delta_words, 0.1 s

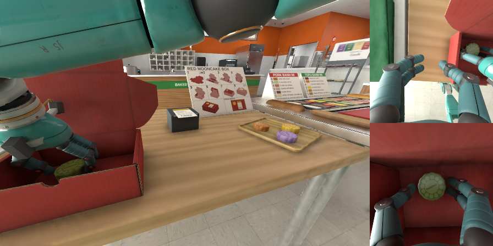R -268 200 227, -11 94 33, 96 1 29, 62, tips 0 -40 146, 12 39 147, -12 39 146. L -406 86 145, -9 95 30, 95 0 30, 29, tips 0 24 146, 12 -22 146, -12 -22 146. Base. Head -17 22. Camera 228, 0 38 93, 100 0 0

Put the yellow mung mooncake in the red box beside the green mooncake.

R right 0 tipaway 0 open 4t500498500i500502500m500502500 L right 0 open 1t500499500i500500500m500500500 B500500500
